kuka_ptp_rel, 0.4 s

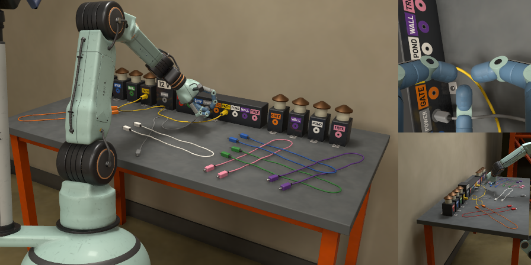R joints 24 5 109 -55 40 -81, 436 -337 71, 12 -71 -70, -11 69 -72, 17, tips 0 -17 133, 14 8 133, -15 8 132. Torso joints 17. Base. Camera -1051 -278 582, 93 -1 -37, -1 -100 2

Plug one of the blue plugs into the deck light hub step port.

PTP_REL {A1 6.07, A2 3.94, A3 -10.41, A4 20.58, A5 10.18, A6 3.53}
GRIP(17.5)
